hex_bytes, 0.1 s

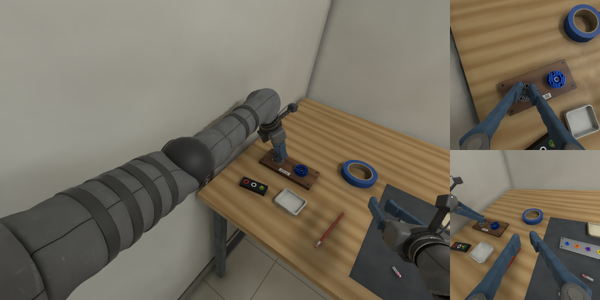R 395 498 333, 17 47 87, 98 0 -19, 22. L 209 588 613, 39 91 15, 36 0 -93, 12. Camera 639, 1 68 73, 100 -1 0

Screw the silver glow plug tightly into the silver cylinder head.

800800800800800800D287F97FB8058E47A05E3E73
